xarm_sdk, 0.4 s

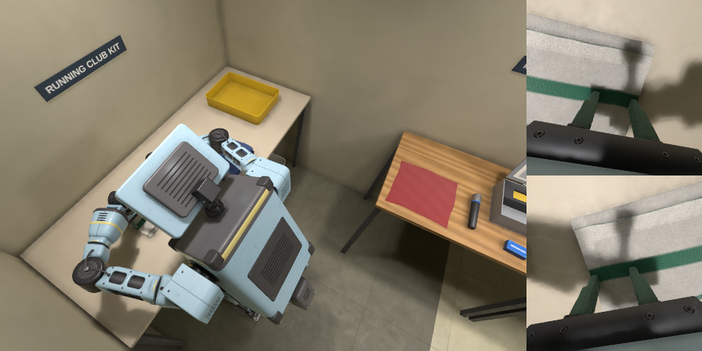R 567 -105 36, 0 0 -100, -1 100 0, 48. L 556 115 35, 0 1 -100, -2 100 1, 47. Base. Camera -214 267 1204, 28 -48 -83, -86 -50 0
right.set_servo_cartesian([566.8, -104.8, 36.1, -179.8, -0.1, -179.4])
right.set_gripper_position(369)
left.set_servo_cartesian([556.5, 115.0, 35.4, 179.3, -0.2, -179.0])
left.set_gripper_position(365)
base.move(0.0, 0.0, 0.0)

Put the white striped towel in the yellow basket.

right.set_servo_cartesian([566.8, -104.8, 33.0, -179.9, -0.1, -179.4])
left.set_servo_cartesian([556.4, 115.0, 32.8, 179.3, -0.1, -179.0])
